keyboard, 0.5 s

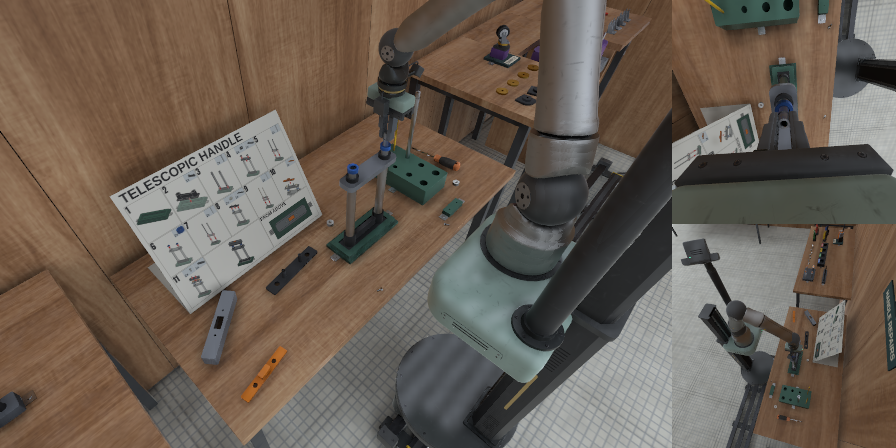R 132 607 865, 0 100 0, 72 0 -69, 14. Base. Camera 1633, 0 74 67, 100 0 0

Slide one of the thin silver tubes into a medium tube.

> d1 f2 w1 z15
